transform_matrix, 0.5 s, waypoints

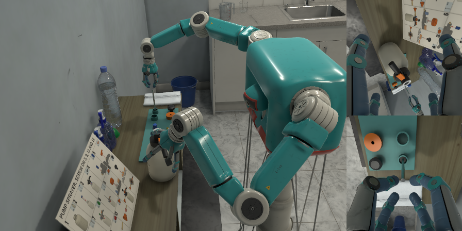R 536 -536 190, 1 0 -100, 64 -77 1, 28, tips 0 -20 124, 21 0 123, 0 21 123, -21 0 123. L 478 176 289, 39 -44 -81, 82 57 8, 126, tips 0 72 123, 72 0 124, 0 -73 124, -73 0 123. Base. Camera 431 1061 981, 0 -85 -53, -100 5 -8
right matrix: 0.772 0.636 0.015 0.536 0.636 -0.772 -0.004 -0.536 0.009 0.012 -1.000 0.190; gripper: 0.028; thumb: 0.000 -0.020 0.124; index: 0.021 0.000 0.123; middle: 0.000 0.021 0.123; ring: -0.021 0.000 0.123
left matrix: -0.428 0.817 0.387 0.478 0.695 0.571 -0.438 0.176 -0.578 0.081 -0.812 0.289; gripper: 0.126; thumb: 0.000 0.072 0.123; index: 0.072 0.000 0.124; middle: 0.000 -0.073 0.124; ring: -0.073 0.000 0.123
base: 0.000 0.000 0.000

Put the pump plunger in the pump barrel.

right matrix: 0.767 0.642 0.014 0.534 0.642 -0.767 -0.005 -0.536 0.008 0.013 -1.000 0.152; gripper: 0.023; thumb: 0.000 -0.015 0.124; index: 0.017 0.000 0.123; middle: 0.000 0.017 0.123; ring: -0.016 0.000 0.123
left matrix: -0.428 0.817 0.387 0.478 0.694 0.571 -0.438 0.176 -0.579 0.081 -0.812 0.289; thumb: 0.000 0.073 0.123; middle: 0.000 -0.072 0.124
